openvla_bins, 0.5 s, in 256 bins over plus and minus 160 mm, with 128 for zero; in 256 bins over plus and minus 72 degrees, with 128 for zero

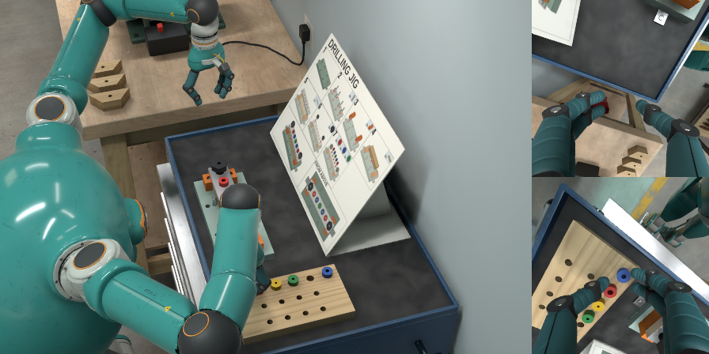R -44 213 1608, 0 71 70, -83 -39 39, 29, tips 0 -24 145, 12 22 147, -12 23 146. L -133 -194 1941, 2 72 69, -82 40 -40, 42, tips 0 30 146, 12 -29 146, -12 -29 147. Base. Camera 1313, -2 -73 -69

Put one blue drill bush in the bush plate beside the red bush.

127 135 135 128 128 128 59 128 128 128 128 128 128 128 128 128 128 128 128 128 128 128 85 128 128 128 128 128 128 128 128 128 128 128 128
